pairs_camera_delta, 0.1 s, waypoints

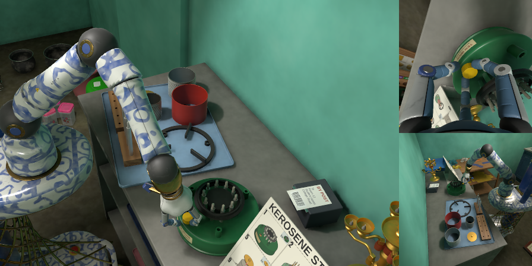R -43 242 1170, 18 63 76, 83 -51 23, 29, tips 0 -20 144, 21 9 145, -21 12 146. Base. Camera 1052, 4 -74 -68

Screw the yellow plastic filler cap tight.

position x=-3 y=-4 z=+4 rotation rx=-1.1 ry=+21.9 rz=+20.0 grip=-19 thumb thumb_x=+0 thumb_y=+4 thumb_z=-1 index index_x=-11 index_y=-4 index_z=-4 middle middle_x=+10 middle_y=-6 middle_z=-5 | base forward=+0 left=+1 turn_left=+0.0
